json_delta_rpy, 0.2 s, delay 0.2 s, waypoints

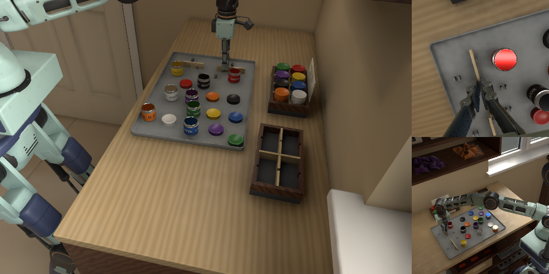R 577 452 37, 4 0 -100, -6 -100 0, 5. Base. Camera 613 -589 637, -7 72 -69, 99 12 3

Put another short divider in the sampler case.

{"arm": {"position": {"x": 0.0, "y": -0.6, "z": 6.1}, "rotation": {"roll": 0.1, "pitch": -0.1, "yaw": -0.5}, "grip": 0.00}, "base": {"forward": -0.4, "left": 0.3, "turn_left": 0.0}}
